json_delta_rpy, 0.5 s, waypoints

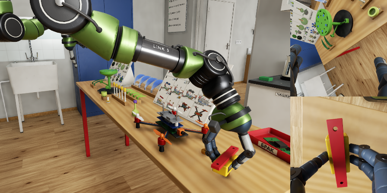R 482 -470 854, 0 0 -100, -13 99 0, 31, tips 0 -24 144, 12 24 146, -12 24 146. L 481 494 1065, 59 41 -70, -58 -39 -72, 126, tips 0 75 145, 12 -74 147, -12 -74 147. Base. Camera 52 -688 1148, 59 76 -27, 79 -62 -1

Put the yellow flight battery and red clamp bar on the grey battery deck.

{"right": {"position": {"x": 47.5, "y": 143.1, "z": 63.5}, "rotation": {"roll": 0.1, "pitch": -0.3, "yaw": 36.8}, "grip": 0.13, "thumb": {"thumb_x": 0.0, "thumb_y": 14.6, "thumb_z": -4.8}, "index": {"index_x": 0.0, "index_y": -12.7, "index_z": -4.1}, "middle": {"middle_x": 0.0, "middle_y": -12.0, "middle_z": -3.3}}, "left": {"position": {"x": 0.0, "y": 0.3, "z": -0.1}, "rotation": {"roll": 0.0, "pitch": 0.1, "yaw": 0.0}}, "base": {"forward": 0.1, "left": 0.0, "turn_left": 0.0}}
